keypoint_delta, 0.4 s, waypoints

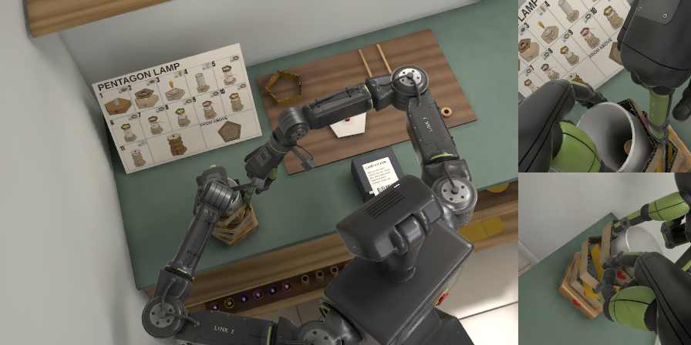R -133 1583 786, -1 100 1, -87 0 -49, 0, tips 33 78 95, 29 109 121, 6 40 65, -10 38 59, -22 38 54. L -238 1559 752, 1 100 -1, 26 -1 -97, 92, tips 15 7 124, 24 -99 126, 6 -100 125, -10 -42 58, -22 -41 53. Base. Camera 1740, -8 88 46, 100 9 0

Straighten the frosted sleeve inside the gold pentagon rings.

R500500500500500500500500500t500500500i500501499m500500500r500500500l500499501 L499469499499501506500499496t500496501i500500500m500500500r500502508l501502507 B500500500
